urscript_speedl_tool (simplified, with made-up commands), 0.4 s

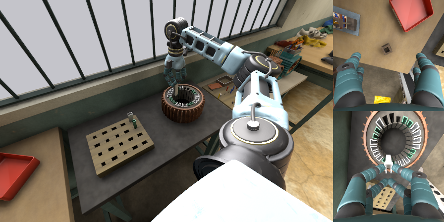R 37 378 547, 0 100 -2, 81 -2 -59, 10, tips 18 -13 130, 19 13 130, -19 5 131, -19 -7 130. L -539 305 -2, 0 100 0, 66 0 75, 112, tips 19 66 131, 19 -66 131, -19 -66 131, -19 66 131. Base. Head -49 46. Camera 592, 0 72 69, 100 0 0

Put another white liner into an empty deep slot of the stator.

right: speedl(in_tool([0.187, 0.030, 0.010, -0.03, 0.01, -0.26]), a=5)
right: rq_move(255)
right: set_thumb([0.000, 0.000, 0.000])
right: set_index([0.000, 0.000, 0.000])
right: set_middle([0.000, 0.000, 0.000])
right: set_ring([0.000, 0.000, 0.000])
left: speedl(in_tool([0.000, 0.001, 0.000, 0.00, 0.00, 0.00]), a=5)
left: rq_move(0)
left: set_thumb([0.000, 0.000, 0.000])
left: set_index([0.000, 0.000, 0.000])
left: set_middle([0.000, 0.000, 0.000])
left: set_ring([0.000, 0.000, 0.000])
set_base([0.000, 0.000, 0.000])
set_head([0.00, 0.00])
